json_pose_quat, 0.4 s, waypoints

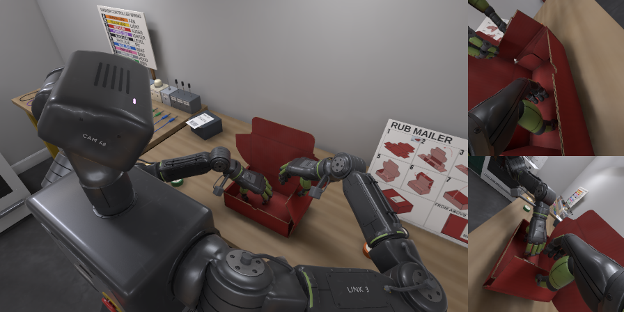R 483 -97 148, 10 22 -97, 12 97 23, 48, tips 15 16 124, 21 78 125, 4 79 125, -12 79 122, -27 81 110. L 473 35 19, 20 7 -98, -35 94 -1, 51, tips 15 -14 125, 21 -80 125, 4 -80 125, -12 -80 121, -27 -82 109. Base. Camera -102 -349 797, 60 49 -64, 59 -80 -6
{"right": {"position": [0.483, -0.097, 0.148], "rotation": [0.043, 0.066, 0.990, 0.113], "gripper": 0.048, "thumb": [0.015, 0.016, 0.124], "index": [0.021, 0.078, 0.125], "middle": [0.004, 0.079, 0.125], "ring": [-0.012, 0.079, 0.122], "little": [-0.027, 0.081, 0.110]}, "left": {"position": [0.473, 0.035, 0.019], "rotation": [0.105, -0.179, 0.978, 0.014], "gripper": 0.051, "thumb": [0.015, -0.014, 0.125], "index": [0.021, -0.080, 0.125], "middle": [0.004, -0.080, 0.125], "ring": [-0.012, -0.080, 0.121], "little": [-0.027, -0.082, 0.109]}, "base": [0.000, 0.000, 0.000]}

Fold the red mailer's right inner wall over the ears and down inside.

{"right": {"position": [0.483, -0.093, 0.147], "rotation": [0.044, 0.066, 0.990, 0.113], "gripper": 0.046, "thumb": [0.015, 0.017, 0.125], "middle": [0.004, 0.078, 0.125], "little": [-0.027, 0.082, 0.110]}, "left": {"position": [0.472, 0.037, 0.006], "rotation": [0.098, -0.179, 0.978, 0.035], "gripper": 0.054, "index": [0.023, -0.086, 0.126], "middle": [0.003, -0.080, 0.125]}, "base": [0.000, 0.000, 0.001]}
